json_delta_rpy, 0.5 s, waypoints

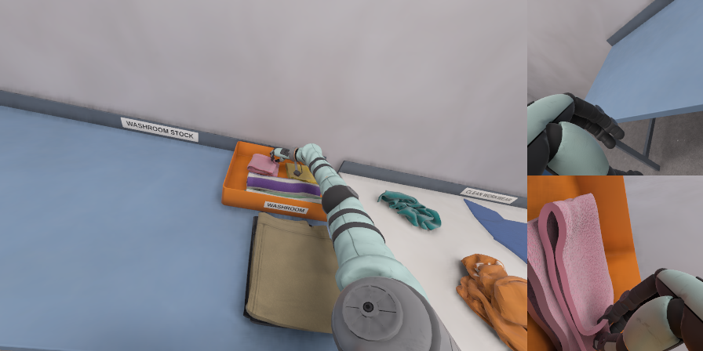R 647 -685 840, 52 -32 -79, 80 50 32, 4, tips 12 28 105, 18 44 106, 4 46 106. L 500 401 1014, 18 0 -98, -98 1 -18, 36, tips 13 -15 105, 17 -63 105, 3 -63 105. Base. Head -46 23. Camera 214 -67 1246, 50 -66 -56, -68 -70 21

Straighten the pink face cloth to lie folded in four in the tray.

{"right": {"position": {"x": 0.4, "y": -1.2, "z": -0.2}, "grip": 0.48, "thumb": {"thumb_x": 0.8, "thumb_y": -14.4, "thumb_z": 0.0}, "index": {"index_x": 0.0, "index_y": 21.3, "index_z": 0.2}, "middle": {"middle_x": -0.1, "middle_y": 20.3, "middle_z": -0.6}}, "left": {"position": {"x": 0.2, "y": 0.1, "z": -0.2}, "rotation": {"roll": -0.1, "pitch": 0.0, "yaw": 0.0}, "grip": 0.45, "thumb": {"thumb_x": 0.1, "thumb_y": 0.2, "thumb_z": 0.5}, "index": {"index_x": -0.1, "index_y": -0.3, "index_z": 0.1}, "middle": {"middle_x": 0.0, "middle_y": 0.1, "middle_z": 0.0}}}
